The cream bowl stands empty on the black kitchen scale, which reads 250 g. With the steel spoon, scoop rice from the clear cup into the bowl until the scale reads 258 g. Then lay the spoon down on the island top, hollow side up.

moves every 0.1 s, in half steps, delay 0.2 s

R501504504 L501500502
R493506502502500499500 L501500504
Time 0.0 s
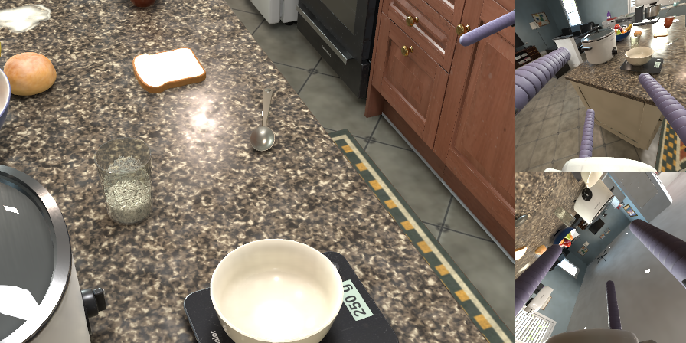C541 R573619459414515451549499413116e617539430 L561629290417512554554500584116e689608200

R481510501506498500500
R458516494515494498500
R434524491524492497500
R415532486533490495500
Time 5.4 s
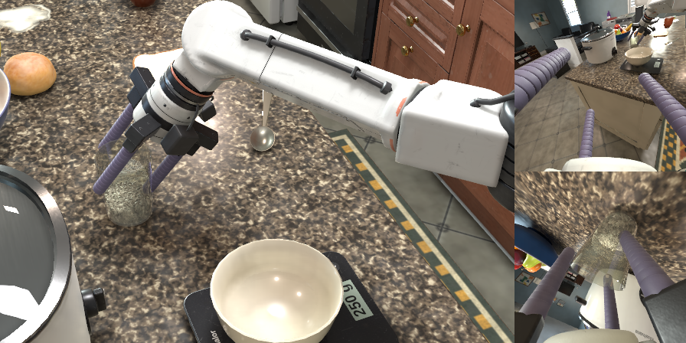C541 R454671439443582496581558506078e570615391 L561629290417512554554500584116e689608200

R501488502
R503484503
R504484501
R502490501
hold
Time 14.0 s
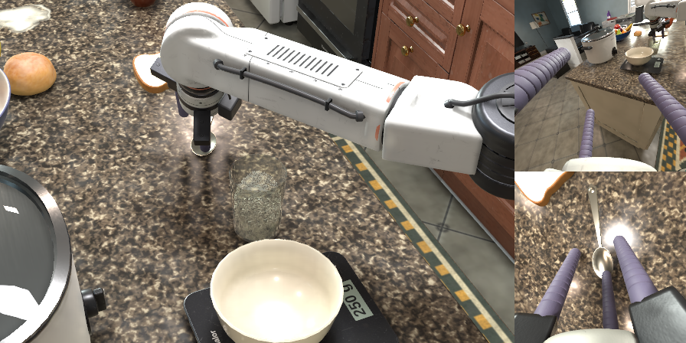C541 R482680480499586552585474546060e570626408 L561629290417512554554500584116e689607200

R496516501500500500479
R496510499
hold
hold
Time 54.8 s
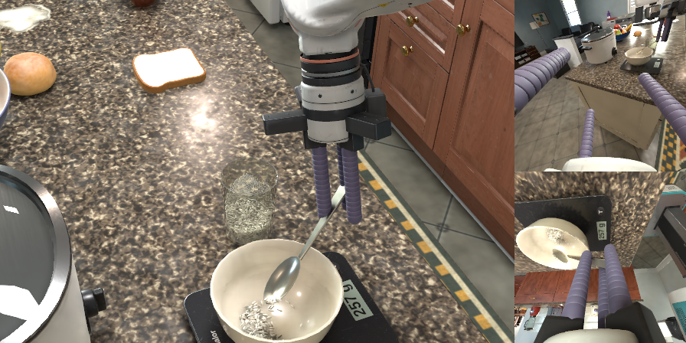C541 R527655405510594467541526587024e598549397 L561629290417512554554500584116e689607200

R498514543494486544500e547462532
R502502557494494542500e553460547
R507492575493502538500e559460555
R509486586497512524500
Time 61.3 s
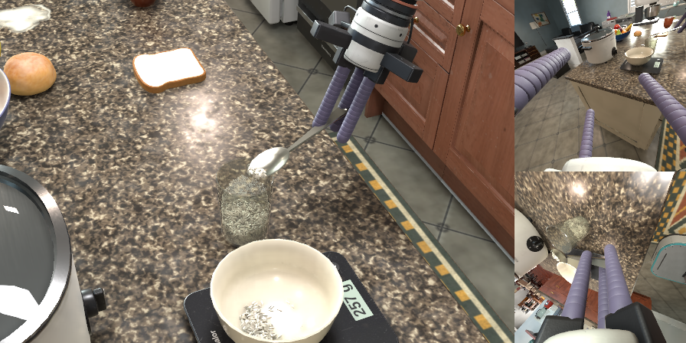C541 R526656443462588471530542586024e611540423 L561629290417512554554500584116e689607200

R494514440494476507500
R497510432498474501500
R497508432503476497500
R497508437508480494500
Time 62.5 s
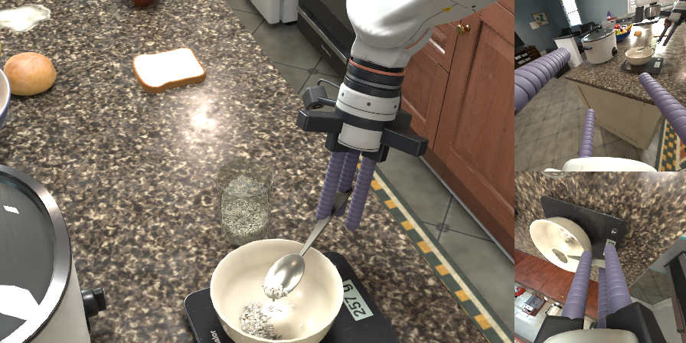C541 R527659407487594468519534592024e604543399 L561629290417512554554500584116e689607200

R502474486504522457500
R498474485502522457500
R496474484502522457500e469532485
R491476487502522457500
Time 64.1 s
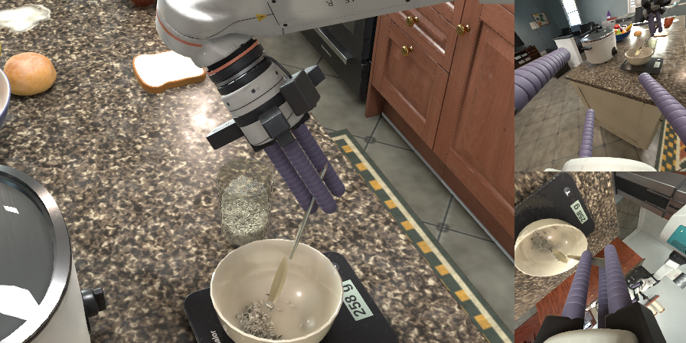C541 R522644398555576466568483571024e580573410 L561629290417512554554500584116e689607200

hold
hold
hold
hold
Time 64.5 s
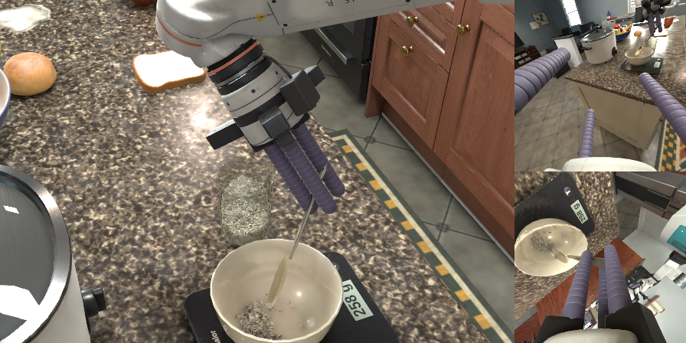C541 R522644398555576466568483571024e580573410 L561629290417512554554500584116e689607200

hold
hold
hold
R507508506499494512500
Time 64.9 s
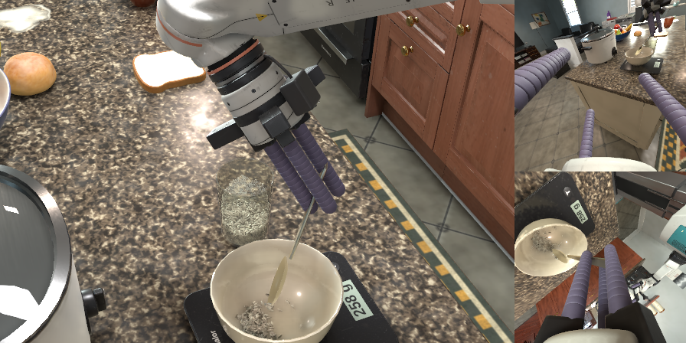C541 R522644398555576466568483571024e580573410 L561629290417512554554500584116e689607200

R512514510497488524500e538430457
R515516515495484532500e547424461
R513522518494482536500e549426460
R511524520494482536500
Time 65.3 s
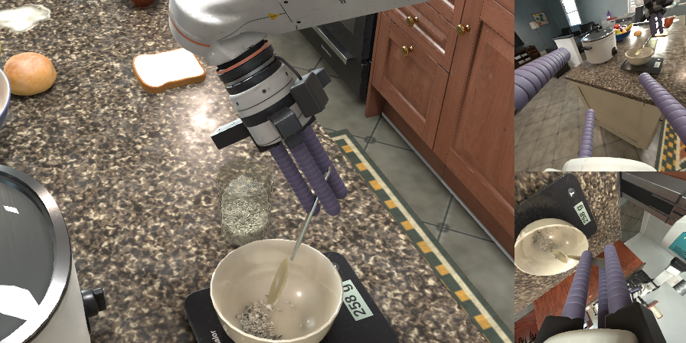C541 R523645399550580467566489574024e583567408 L561629290417512554554500584116e689607200

R509526519495480538500
R507530521495478540500
R505530520494478542500
R502530521494476544500
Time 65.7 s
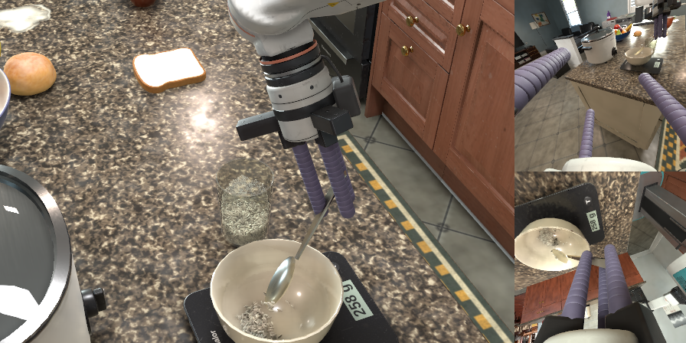C541 R526650402531590469555510583024e592555404 L561629290417512554554500584116e689607200

R498530522493476546500
R493530523493478546500e547460503
R493524531492482548500e551462519
R497510547492488548500e563458547
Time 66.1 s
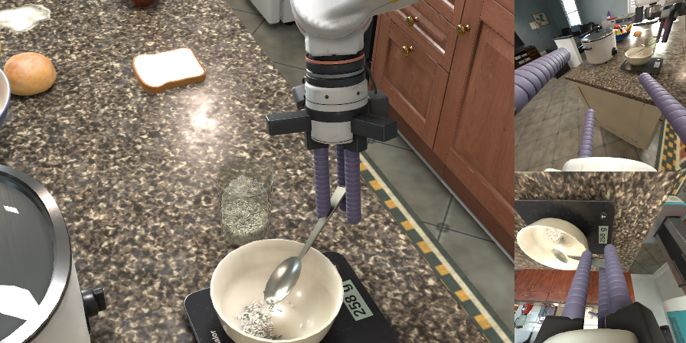C541 R527657407503594467530531590024e602545408 L561629290417512554555500584116e689607200

R498496564494496544500e565462556
R497486576494504536500e556470545
R490486587498510522500
R480490592500514508500
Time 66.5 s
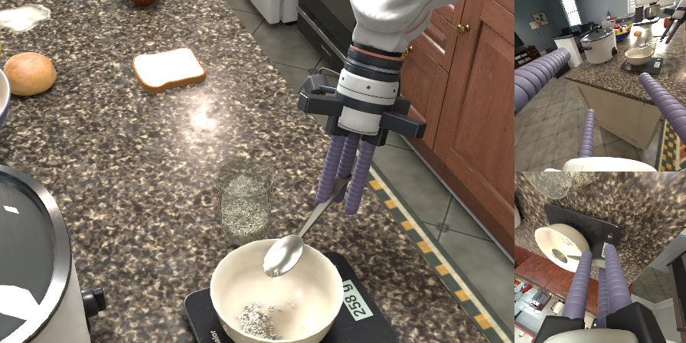C541 R526659418473588461512543590024e613540425 L561629290417512554555500584116e689607200

R472492598502514501500
R469492599502514499500
R472494598502516499500e492504491
R472498596502516499500e488506490
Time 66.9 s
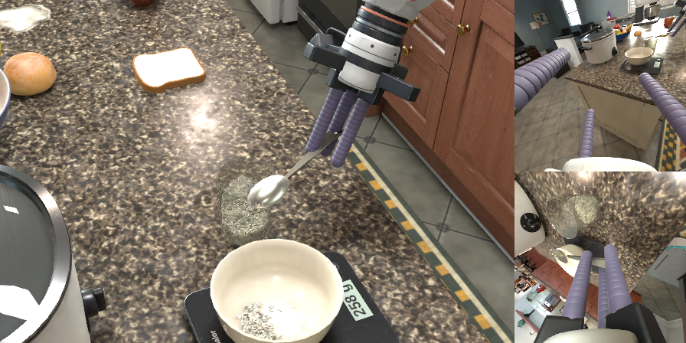C541 R522656438465587465518544588024e612543433 L561629290417512554554500584116e689607200

R473504594505514497500e483510493
R471510594505512497500e478514496
R472522583505510497500
R476538568506508495500
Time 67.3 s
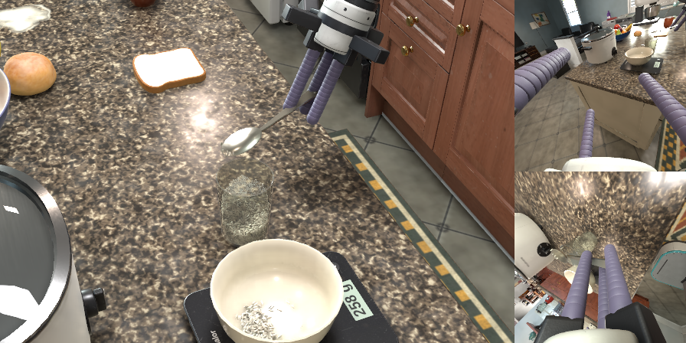C541 R516656459463588471529541587024e606550437 L561629290417512554554500584116e689607200

R484554549506508495500
R490570528504506495500
R494576515504502495500
R495572511505502497500
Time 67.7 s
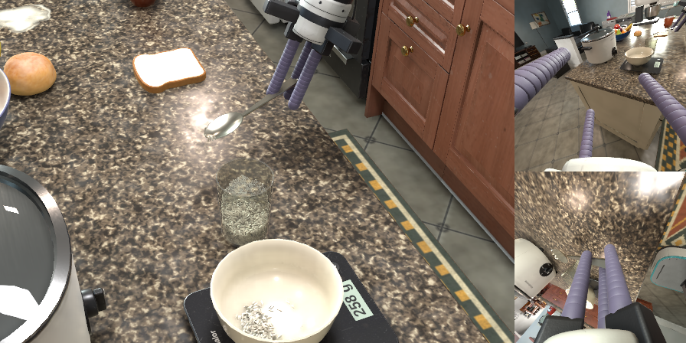C541 R511665473465591476536536586024e598560442 L561629290417512554554500584116e689607200

R495562509502502499500
R498546506
R499532504500500500500
R499520502
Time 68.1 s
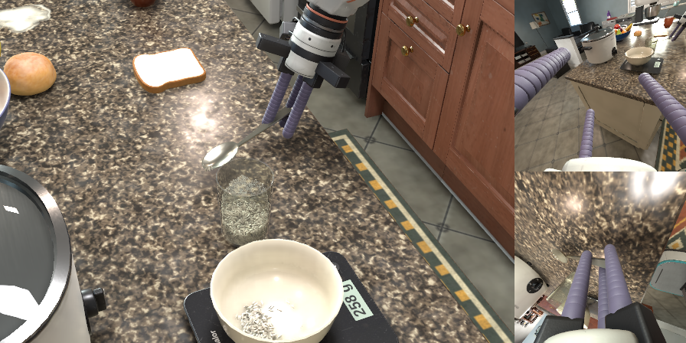C541 R511678474467592479538533586024e595566443 L561629290417512554554500584116e689607200

R499512502
hold
hold
hold
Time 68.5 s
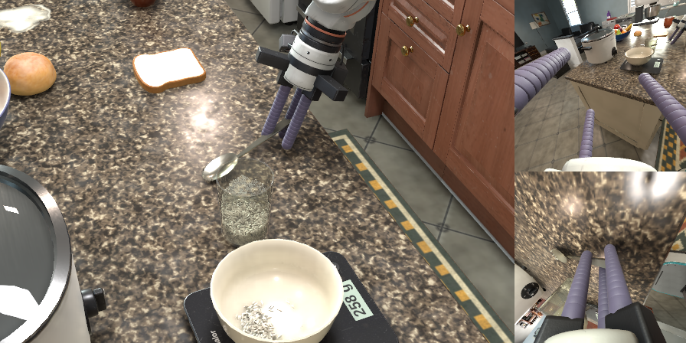C541 R511683474467592479538533586024e593569444 L561629290417512554554500584116e689607200

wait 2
R498504501
hold
R498502501
R498502501
hold
R498504501500500500510
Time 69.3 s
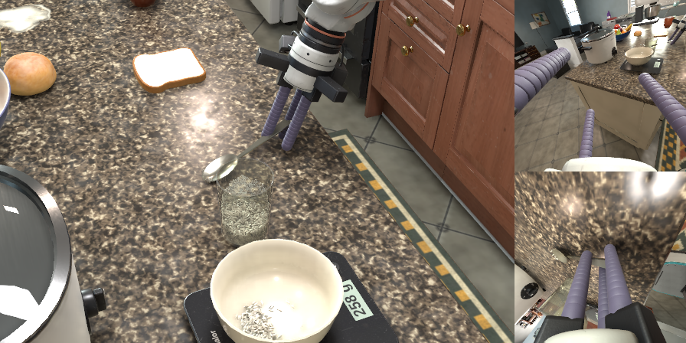C541 R511683474467592479538533586024e593569444 L561629290417512554554500584116e689607200

R499504502500500500508
R499502502
hold
R498502501500500500506
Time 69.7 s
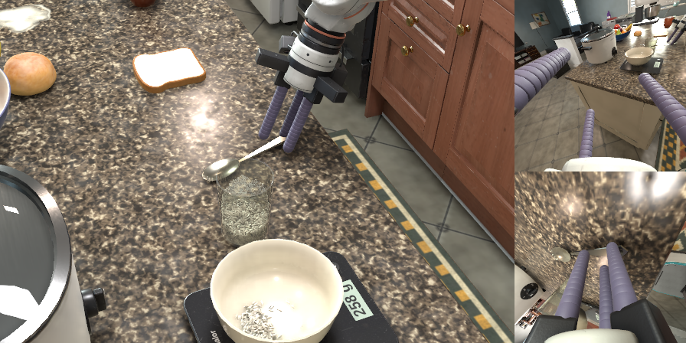C541 R511683474467592479538533586032e593569444 L561629290417512554554500584116e689607200

hold
hold
hold
hold
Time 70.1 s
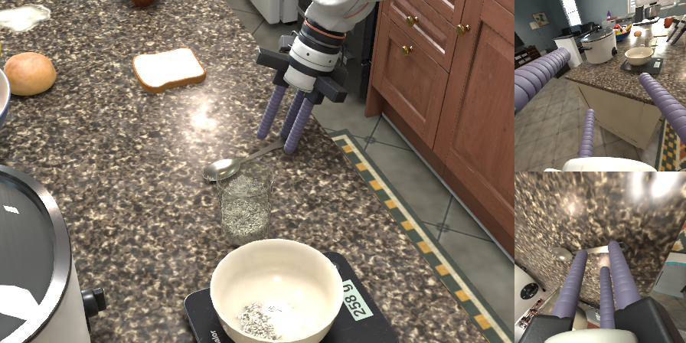C541 R511683474467592480538533586038e593569444 L561629290417512554554500584116e689607200

R499496504
R501488504498500499504
R501468498498504501500
R501450490495510503521
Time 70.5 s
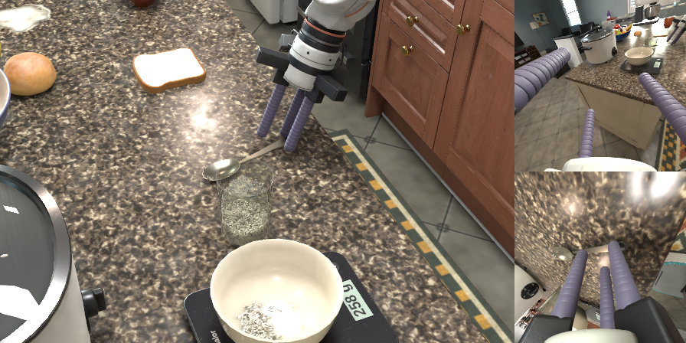C541 R511682474467592480538533586038e593568444 L561629290417512554554500584116e689607200

R499436466489524503500
R496432443482540503521
R492430427480550505500
R491436422480554505518
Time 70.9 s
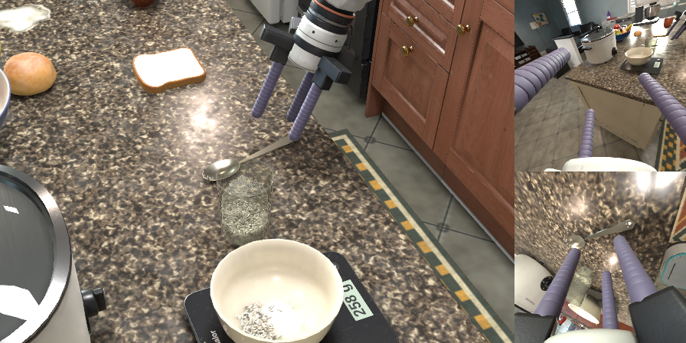C541 R511668467461590479552540575077e599557438 L561629290417512554554500584116e689607200

R488456419480550505500
R481476415482544505515e525450407
R477490414482540503500e517462405
R476496412482540503507e516468409
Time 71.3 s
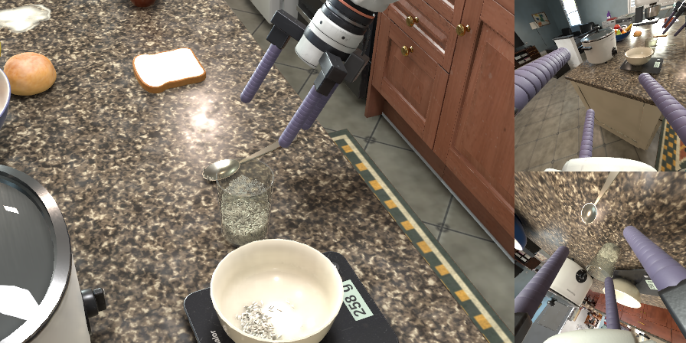C541 R508657448450585484574552544109e605545424 L561629290417512554554500584116e689607200

R479498427486532504500e518474422
R488498449491522504500
R495500476495512503500
R498502493
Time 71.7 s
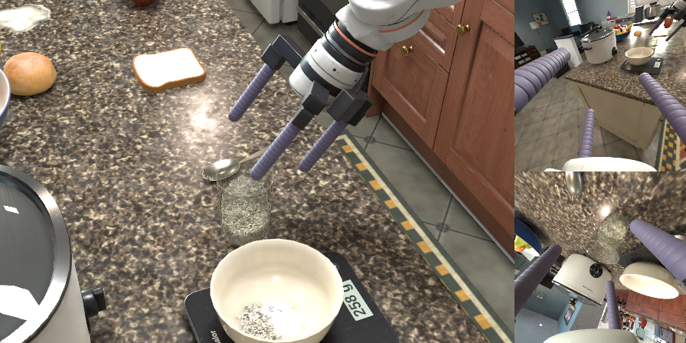C541 R504656432445582489580557519116e606542412 L561629290417512554554500584116e689607200

hold
hold
R491512502498498499500
R485526500498498499494
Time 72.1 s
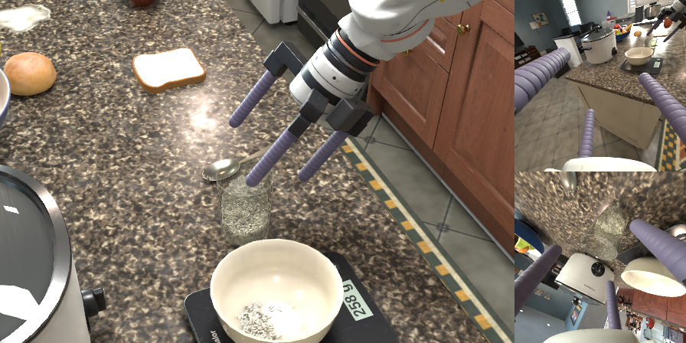C541 R503656431444582489580557517116e606542411 L561629290417512554554500584116e689607200

R480540498
R476544497500500500490
R476544497
R478540496498498501491
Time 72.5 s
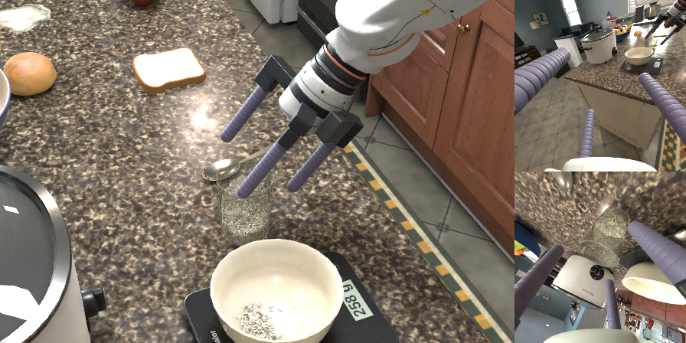C541 R499663430444582488581557517106e601547414 L561629290417512554554500584116e689607200

R482532497
R485522500499500502490
R492514500
R496506501500500500500
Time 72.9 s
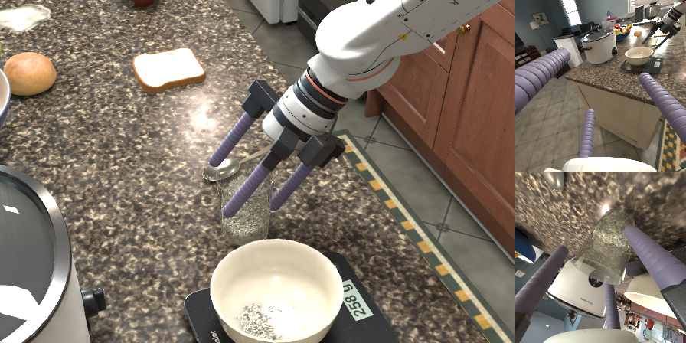C541 R495670429444582487580557517087e596552417 L561629290417512554554500584116e689607200

hold
hold
R501502502500500500490
hold
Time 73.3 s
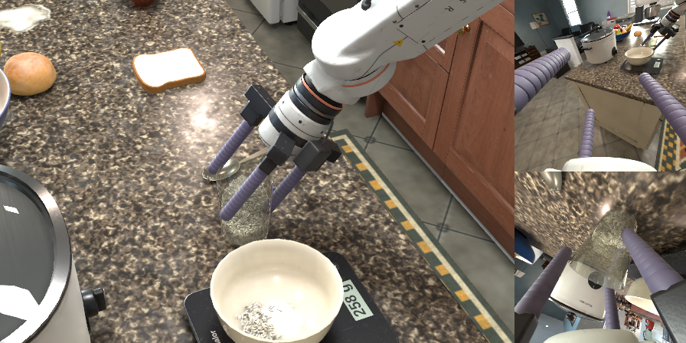C541 R495671429444582487580557517087e596553417 L561629290417512554554500584116e689607200

hold
hold
R499500502
R497494503
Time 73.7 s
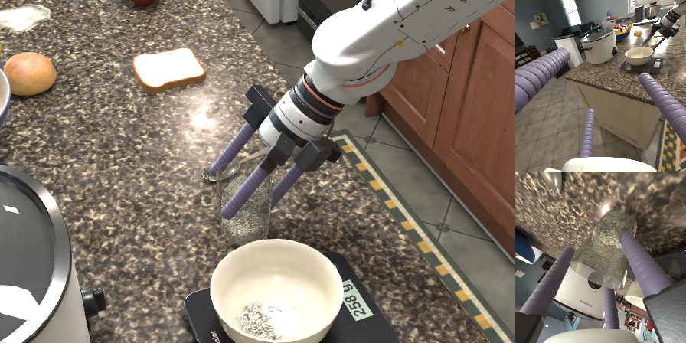C541 R495671429444582488580557518078e596553417 L561629290417512554554500584116e689607200

R497486503e512480460
R497482503e512478458
R497484503e513480462
Re511482468
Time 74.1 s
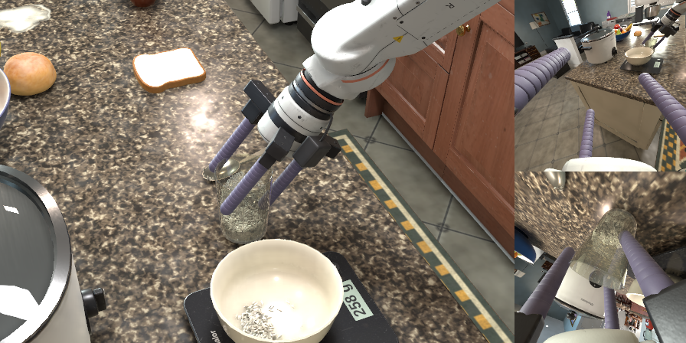C541 R494668429444582488580557518078e596552415 L561629290417512554554500584116e689607200

R499500502
hold
hold
hold
hold
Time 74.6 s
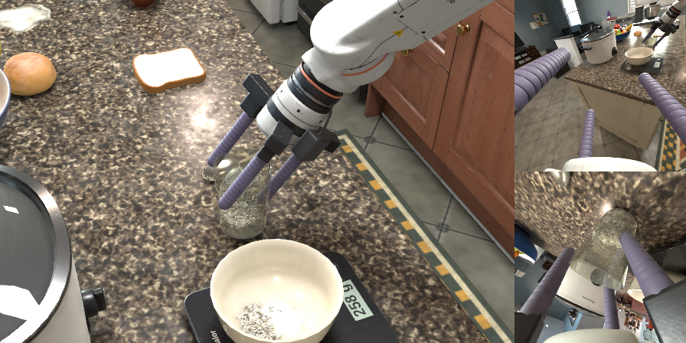C541 R494667429444582488580557517078e596551414 L561629290417512554554500584116e689607200

R501500502
hold
R501500502
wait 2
R489500503
R475500507
R454502514
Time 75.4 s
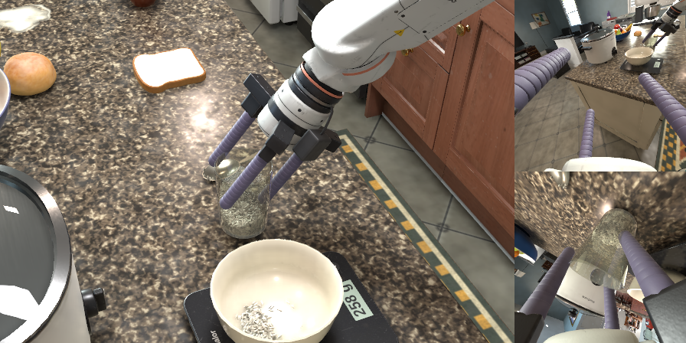C541 R494667429444582488580557517078e596551414 L561629290417512554554500584116e689607200

R436502519
R427504521
R425502520
R425500522
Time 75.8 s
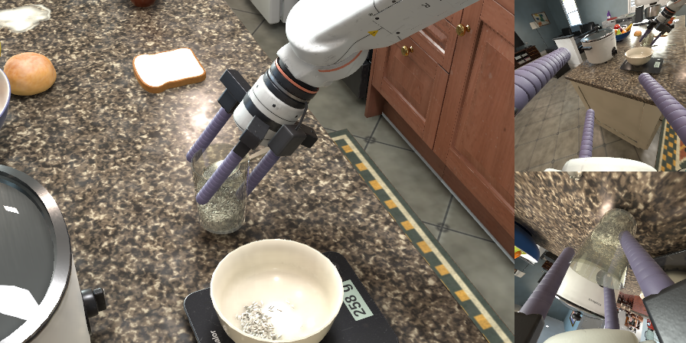C541 R483667432445582488580557518078e588560412 L561629290417512554554500584116e689607200

R425500522e468548474
R425500520e469552478
R426502518e472554488
R439508516e478546489
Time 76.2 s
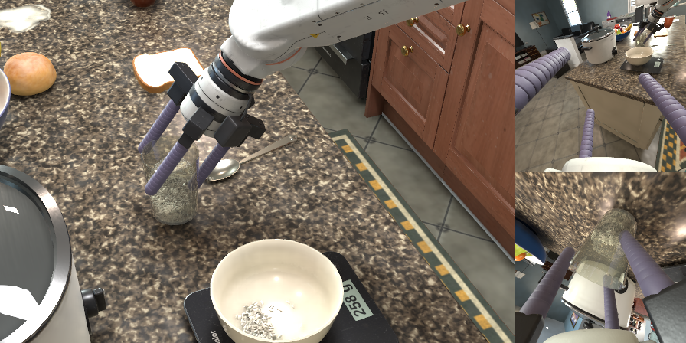C541 R466667436445583488581556518078e579575412 L561629290417512554554500584116e689607200

R457514512e485534487
R477516508
R491516504
R497512503
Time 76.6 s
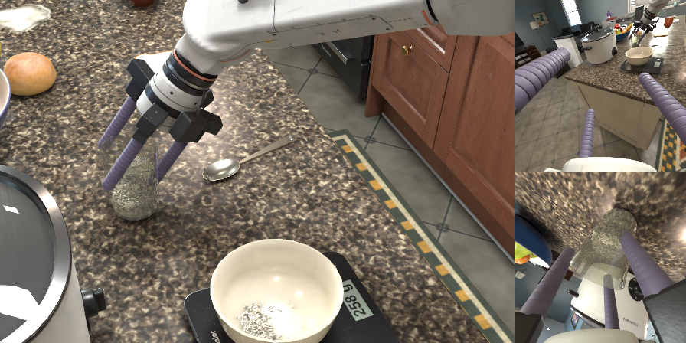C541 R455669439445583488581556518078e575587415 L561629290417512554554500584116e689607200

hold
R498504501
R498504501
hold
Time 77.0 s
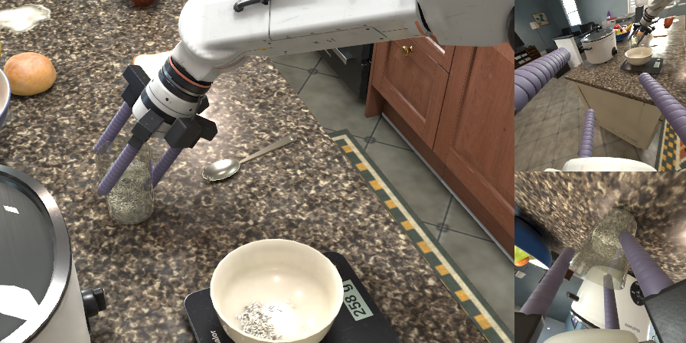C541 R454670439444582488580557518078e575588416 L561629290417512554554500584116e689607200

hold
R499502502500500500528
hold
hold
